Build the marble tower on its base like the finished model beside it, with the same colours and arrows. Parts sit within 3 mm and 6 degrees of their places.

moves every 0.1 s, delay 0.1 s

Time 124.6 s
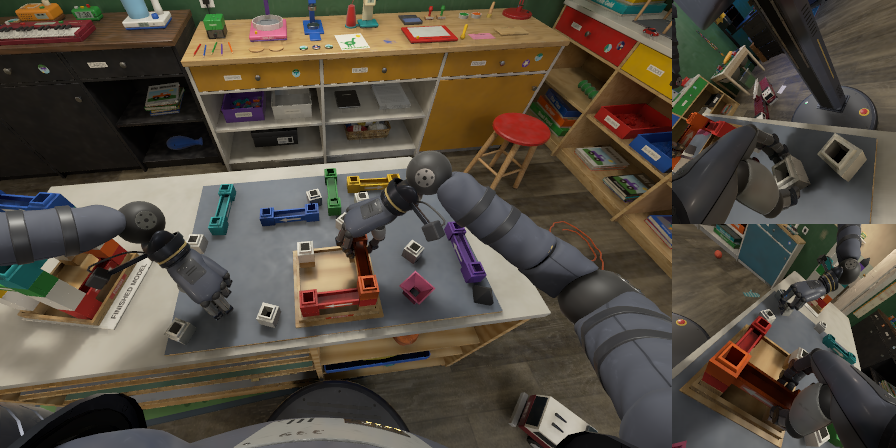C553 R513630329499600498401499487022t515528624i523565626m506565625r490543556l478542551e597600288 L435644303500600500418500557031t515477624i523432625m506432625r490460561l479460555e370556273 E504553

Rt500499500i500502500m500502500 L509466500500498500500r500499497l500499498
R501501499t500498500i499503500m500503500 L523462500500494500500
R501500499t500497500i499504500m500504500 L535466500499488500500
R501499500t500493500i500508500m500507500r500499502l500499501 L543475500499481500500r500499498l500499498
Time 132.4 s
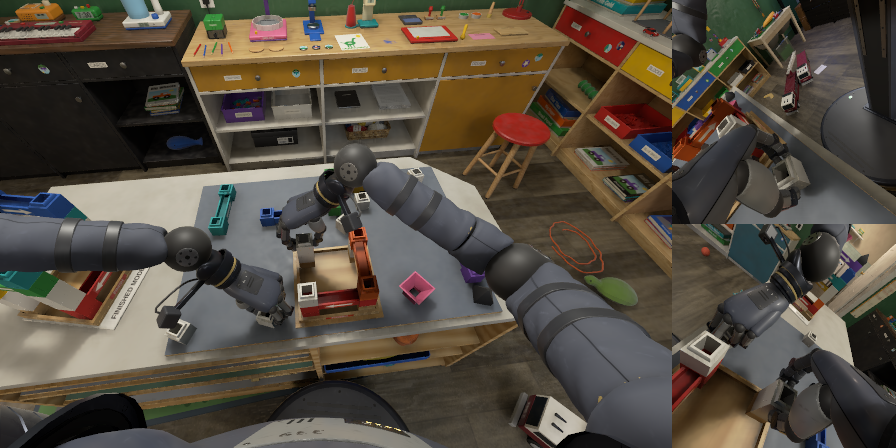C553 R482628332499600499401499489030t515523624i523568626m506568625r490543556l478542551e572599300 L465645298500600500403500523032t515478624i524431625m506431625r490460565l479461558e376559285 E504553

Lt502475493i498513497m499513496r500500497l501500497
Rt502519495i499490497m500491497 Ll500500498
Rt500507499i500496499m500497499 Lr500500497l500500498
R500501500t500499500i500501500m500501500
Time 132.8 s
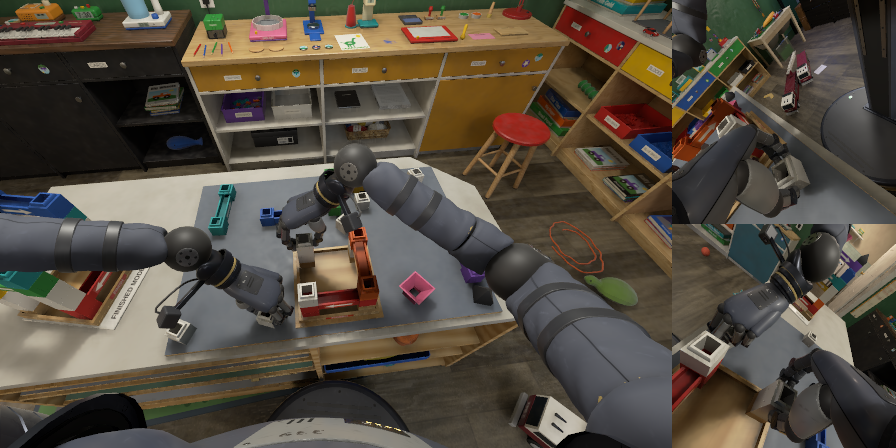C553 R482628332499600499401499489030t515523624i523568625m506568625r490543556l478542551e572599299 L465645298500600500403500523031t515477624i523432626m506431625r491460561l479461555e376559285 E504553

Rt500498500i500502500m500502500 Li499513496r500500497l500499498
R500500500t500497500i500503500m500503500
R500499500t500496500i500504500m500504500
R500496500t500493500i500508500m500508500r500500503l501498503 L500497500r499499499l500499499
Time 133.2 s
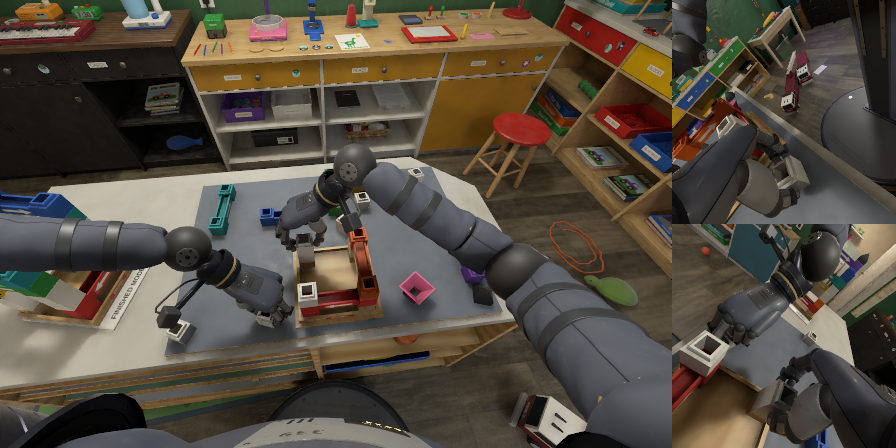C553 R482628332500600499401500489036t515519624i524571625m506571625r490543556l478542551e572599299 L465645298500600500403500523030t515477624i524432625m506432626r491460558l479460553e376559285 E504553

R500488500t500496500r500499504l500499503 L500483500
R501479501m500504500r500498507l501498505 L500467500
R504469505500502500500r500500504l500499503 L501455500500498500500r500499499l500499499
R508462511500507500500r500501504l500500502e501491505 L504447500500497500500e493480489
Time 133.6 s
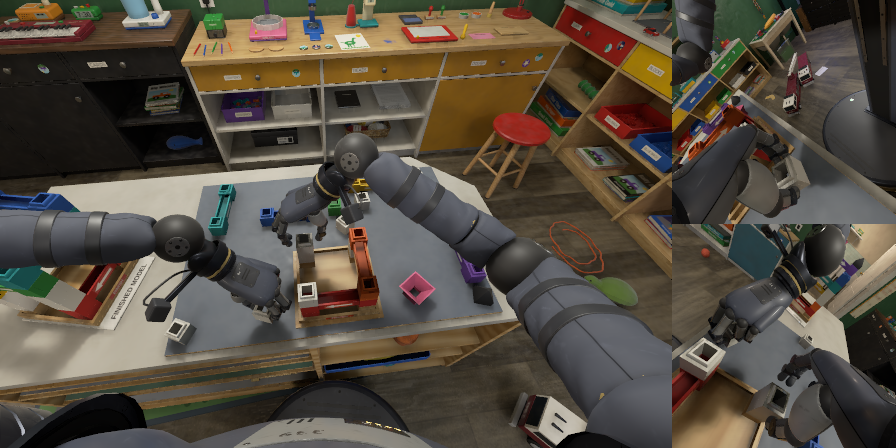C553 R483622333500600499401500489048t515515624i524578626m507578625r490541561l478540555e572597301 L465635298501600500403500523030t515477624i524432625m506432626r490459557l478459552e374556282 E504553

R517472524500515500500r500500502l500500502e512485506 L513446502499494500500e499479498
R525488535500524500500r500500502 L523450504499491500500r500498499e505479509
R530501540500528500500 L536459506500490500500
R529509539500529500500r500499501l501500501 L546469507500490500500
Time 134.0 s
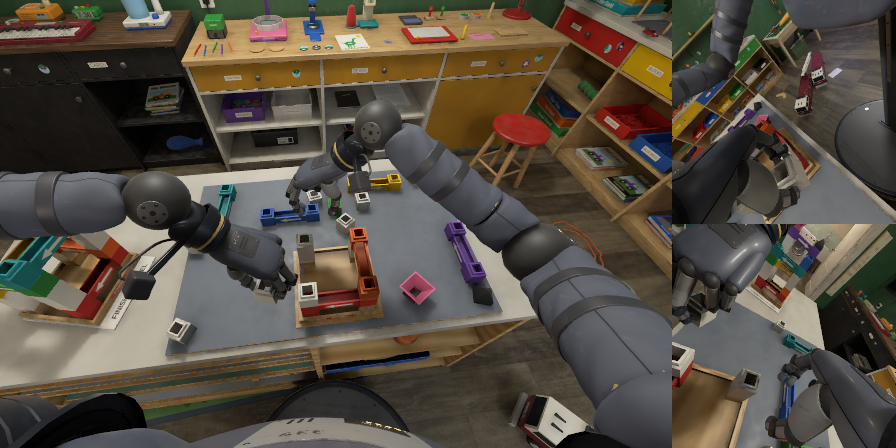C553 R491612345499600499401499517048t515515624i524578626m506578625r490542564l478540558e577591303 L472613300501600500401501512030t515477624i524432625m506432626r490458556l478458551e374548281 E504553

R528513539501530499500r500499501l501500501 L552480508500490500500
R527514539501530499500 L555488509500490499500e548479545
R526514538501529500500r500499501l500500501 L557494509500489499500
R527514538501529500500 L556499508500489499500
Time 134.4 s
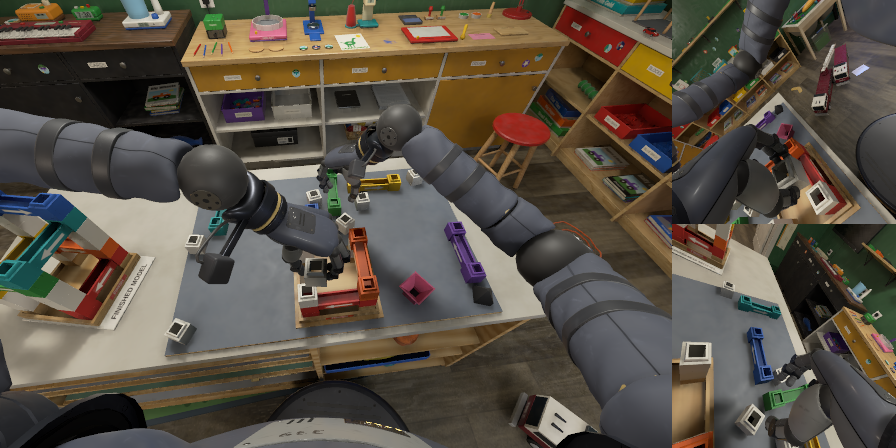C553 R503618362499600499419500559048t515515624i524578626m506578625r490541565l479540559e582592301 L495604304501600501400501497030t515477624i524432625m506432626r490457556l478458551e391538300 E504553

R527514538500530499500 L549509508500491499500
R526515538500530499500 L538519507500493499500
R526515538501530499500 L522524504
R525516537501529499500 L509524502e511516508
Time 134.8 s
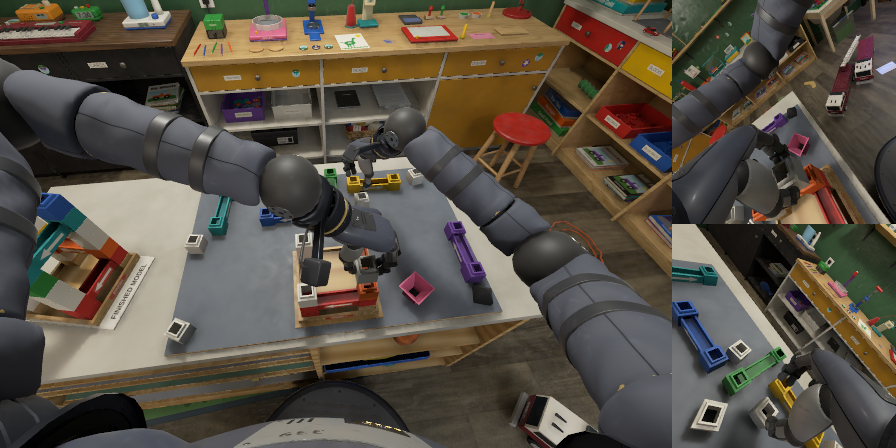C553 R515624379499600499454501589048t515515624i524578626m506578625r490540566l478540559e580593301 L515609307501600500401501485030t515477624i524432625m506432626r490457556l478458551e412538314 E504553

R523517535501525499500 L502516501e504510503
R521519532501521499500 L499506500501499500500e502504500
R517521524500514499500 L499501500
R511520516500506500500 L500499500500500500500
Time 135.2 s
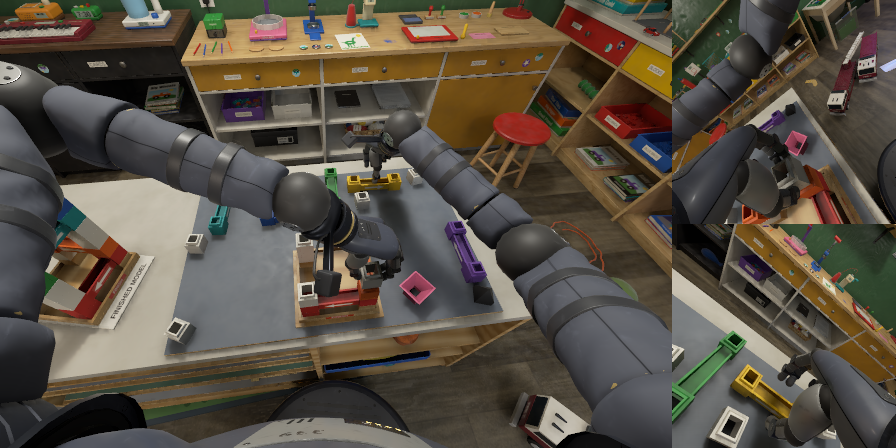C553 R525631394500600499488501599048t515515624i524578626m506578625r490540566l478540559e574592303 L516614307501600501401501484030t515477624i524432625m506432626r490457556l478458551e416542316 E504553

R505513508501502500500
hold
hold
hold
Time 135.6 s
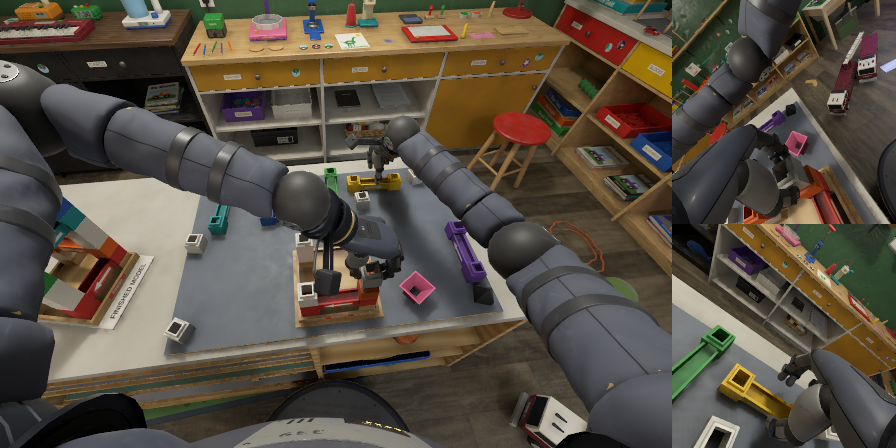C553 R527636397500600500491500600048t515515624i524578626m506578625r490540566l478540559e571592304 L516614307501600501401501484030t515477624i524432625m506432626r490457556l478458551e416542316 E504553

R500514499t500504500i500495500m500496500 L500506499500501500500
R499526499t500505500m500495500 L501510499500502500500
R499524499t500505500i500495500m500495500e495504497 L501510500
R500515500t500504500i500494500m500495500 L500509500
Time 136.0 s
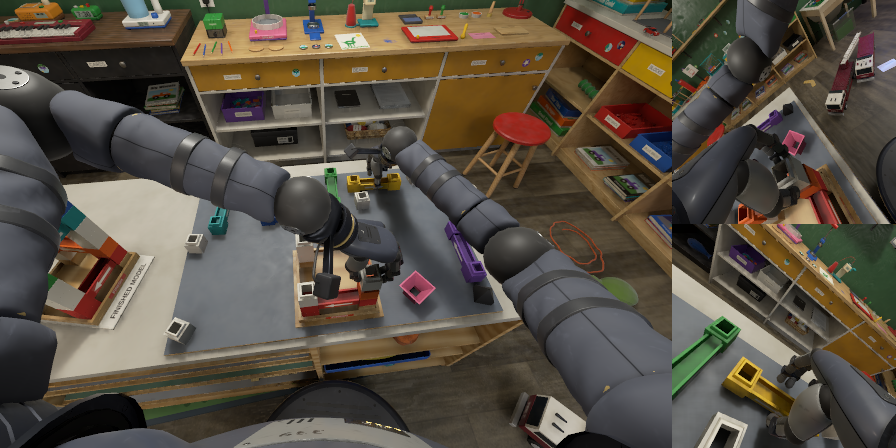C553 R527643397500600500491500600041t515518624i524574626m506574625r490540566l478540559e570594303 L517617307501600501401501486030t515477624i524432625m506432626r490457556l478458551e416544316 E504553

R500508499t500504500i500494500m500495500 L500508499
Rt500504500i500494500m500495500 L500507500
Rt500504500i500494500m500495500
Rt500504500i500494500m500495500 L500503500500500501500
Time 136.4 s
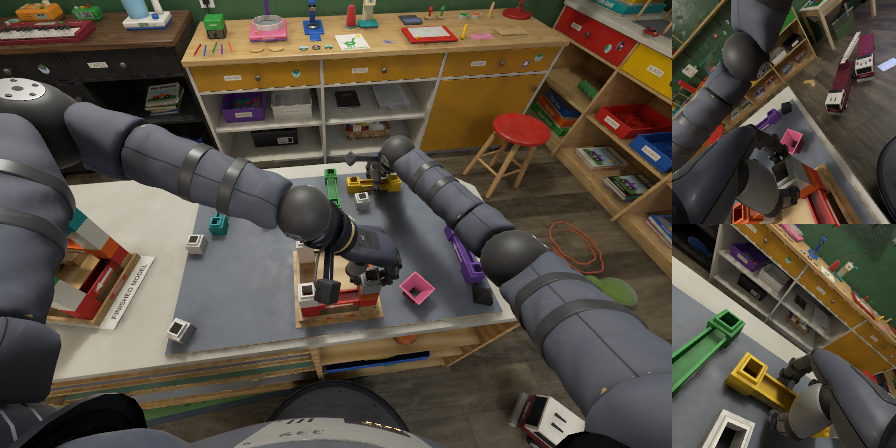C553 R527647397500600500491500600030t515523624i524568626m506568625r490540566l478540559e569595303 L517620307501600501401502486030t515477624i524432625m506432625r490457556l478458551e417547317 E504553

Rt500504500i500494500m500495500
Rt500499500i500499500m500495500
Rt500504499i499496499m500498499
Rt501514497i499493498m500495498r500501498l501500498
Rt502524493i498489496m499492496r500500497 L499504500
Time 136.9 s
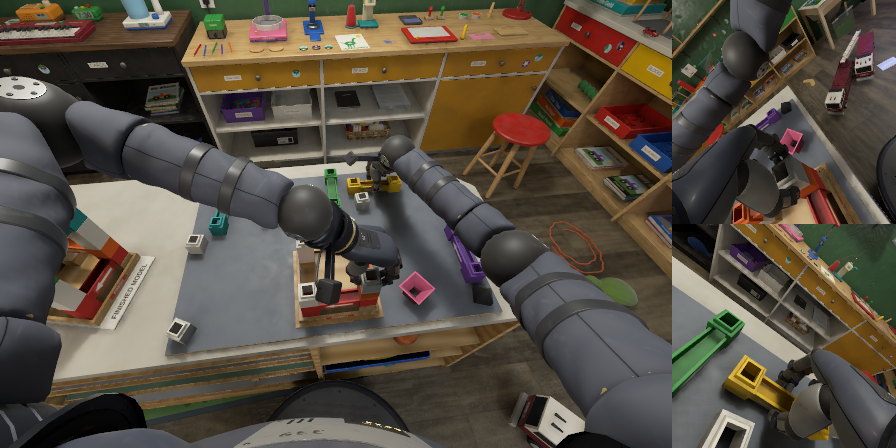C553 R527647397500600500491500600026t515523625i524564626m507564626r490540566l478540559e569595303 L517620307501600501401501486030t515477624i524432625m506432625r490457556l478458551e417547317 E504553

Rt502526492i498487495m499490495l501500497
Ri498486495m499489495r500500497
Rr500500497l501500498
Rr500500497l500500498
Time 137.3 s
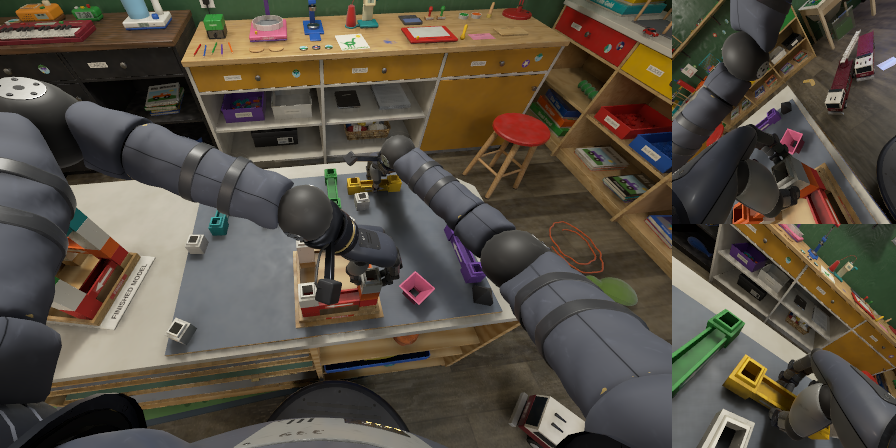C553 R527647397500600500491500600022t515526624i524563625m506563625r490540563l479540556e569595303 L517620307501600501401501486030t515477624i524432625m506432625r490457556l478458551e417547317 E504553

Ri498487496r500500497l500500498
R500497500 Lt502481495i499509498m500509497
R500482500r500501497l500501498 L499503500t501493499i500503499m500503499
R500465500500499500500 L499502500t500501500i500499500m500499500
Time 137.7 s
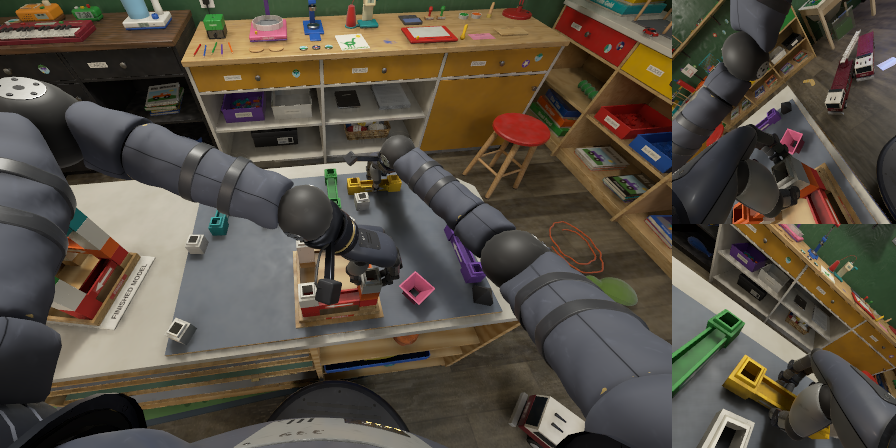C553 R527646397500600500491500600022t515526624i524563626m506563625r490540560l479540554e569595303 L517620307501600501401501486030t515477624i524432625m506432625r490457556l478458551e417547317 E504553

R497456495500492500500 Lt500502500i500498500m500498500
R494455489500483500500r500501498l500501498 L499501500t500503500i500497500m500497500
R494464486500475500500 L500499500t500504500i500496500m500496500
R493476484500470500500 L500496500t500508500i500490500m500490500r500502504l501502502
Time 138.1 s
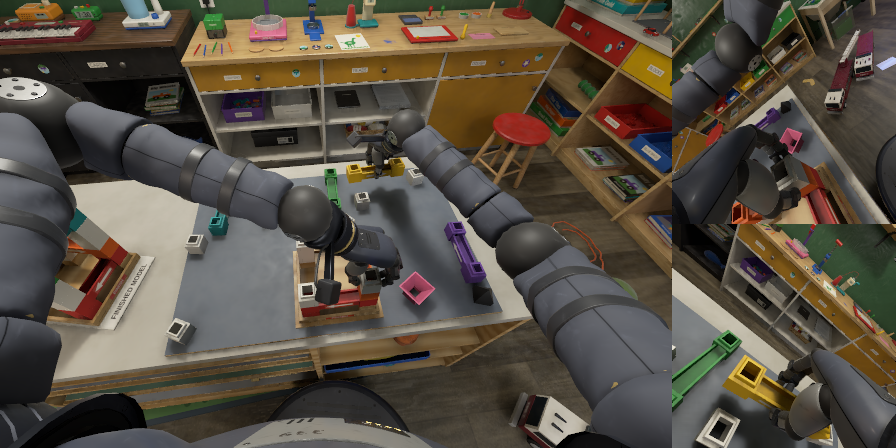C553 R526629395500600500478500598022t515526624i524563626m506563625r490541557l478541552e575591304 L517620307501600501401501486036t515480624i524430625m506429626r490457556l478458551e417547317 E504553

R492483483499467500500r500502499 L500489500t500506500i500492500m500492500r500501504l500501503
R491485482499466500500 L499480499t500503500r500502507l501502506
R491488481500467501500 L493468499l500501505
R491491480500467501500 L484462497500501500500r500500504l500501502
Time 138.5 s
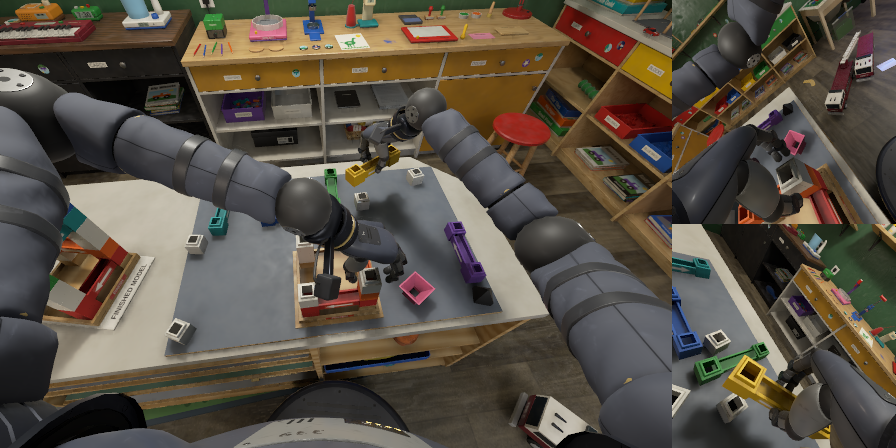C553 R523620387501600500435500576022t515526624i524563626m506563625r490543556l478541551e580588304 L516615307501600501401501486051t515487625i524421625m506420626r490459560l478460554e416543316 E504553

R490493479499467500500 L466473494500504500500r500500502l500500502
R488494478499467500500 L448491491499507500500r500500502e447493469
R488496479499467500500 L440507490499508500500
R489497479500467500500 L440516490500509500500r500500502l500500501
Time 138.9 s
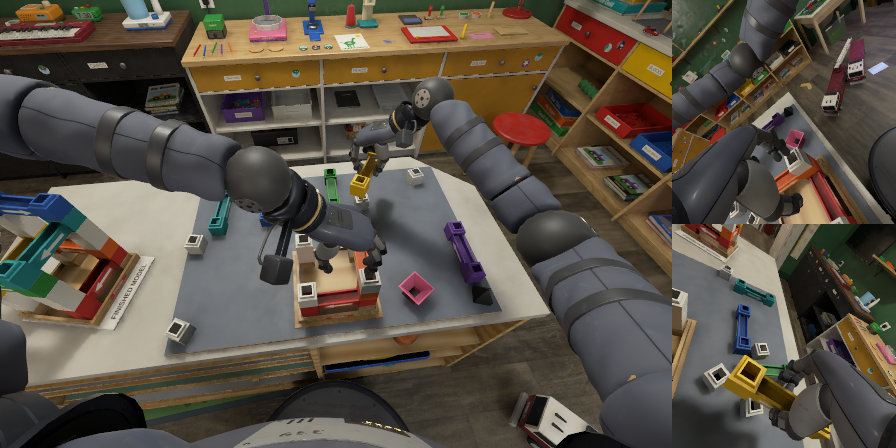C553 R518617378500600500406500535022t515526624i524563626m506563625r490543556l478541551e579586305 L502605304501600501400501492051t515486625i524420625m506420626r490459564l478461558e400536307 E504553

R490497478500467500500 L441520489500510501500l500500501
R491497478499467500500 L441520489499510501500
R490497478499467500500 L441521489499509501500
R489497478500467500500e483489508 L440521489500509501500
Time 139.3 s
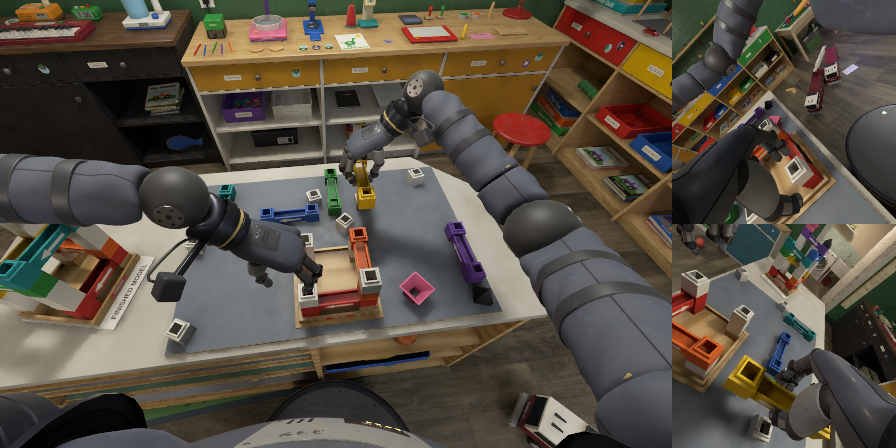C553 R514615368500600500401500485022t515526624i524563626m506563625r490543556l478541551e573583308 L476612300501600501400501506051t515486625i524420625m506420626r490459566l478461559e377545285 E504553

R489497478500467500500e485485508 L440521489500510501500
R490497479500468500500e487480509 L441521490499510501500
R491497479500468500500e488479508 L441522490499509501500
R491497478499467500500e487477507 L441523490499509501500
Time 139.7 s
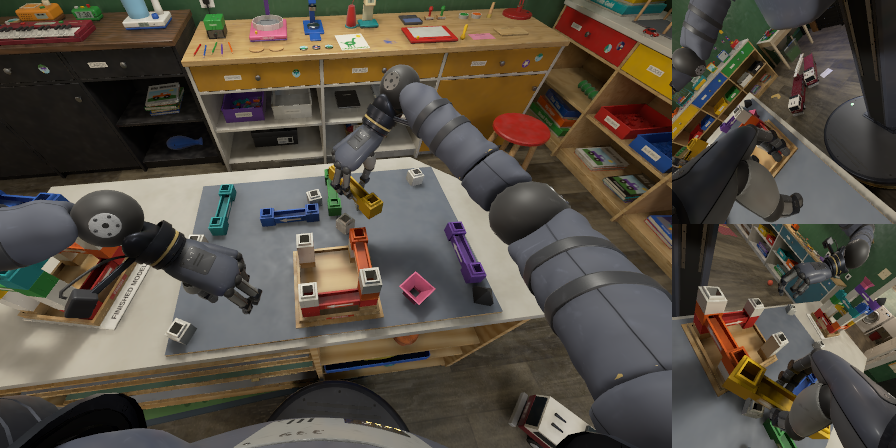C553 R509614359500600500421500439022t515526624i524563626m506563625r490543556l478541551e567576311 L450621295501600501402501520051t515486625i524420625m506420626r490459566l478461559e365553258 E504553

R490497478499467500500e484477507 L445524490499508502500
R489497479500467500500e483479505 L453524492500506502500
R490498479500468500500e483479505 L465524494500504501500
R490498478500468500500e484478504 L478523496
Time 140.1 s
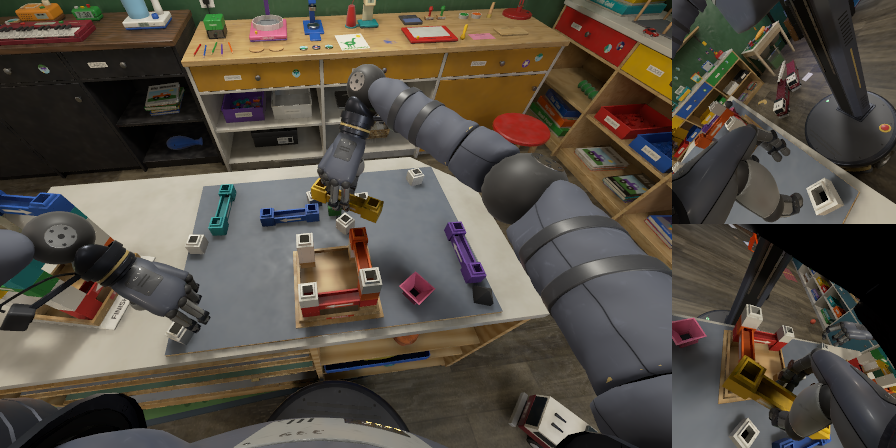C553 R505613349500600500461500408022t515526624i524563626m506563625r490543556l478541551e561567314 L427631291501600500405501530051t515486625i524420625m506420626r490459566l478461559e363556241 E504553

R489499476500470500500e487482502 L490514498
R489502475499475500500e489491501
R490508477499484500500e493503500 L499500500
R492513483500492500500e498507499
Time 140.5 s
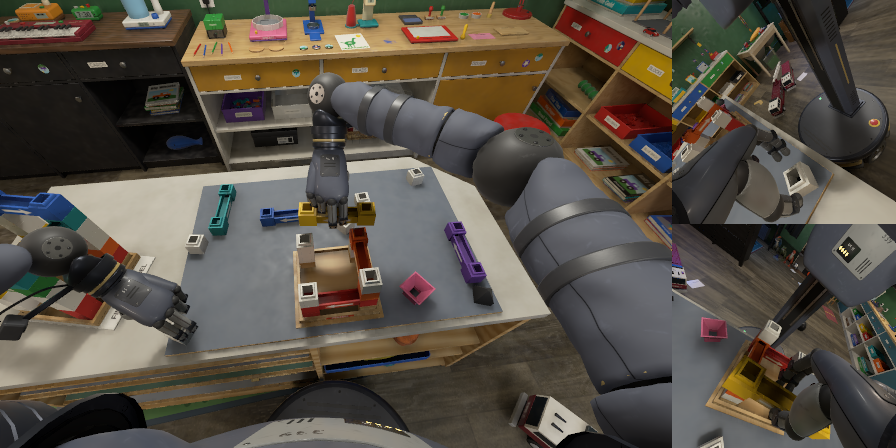C553 R500613338500600500505500400022t515526624i524563626m506563625r490543556l478541551e555559315 L421637289501600500405501532051t515486625i524420625m506420626r490459566l478461559e363556240 E504553

R496510491e499505500
R499503497e500503500 L501500500
hold
hold
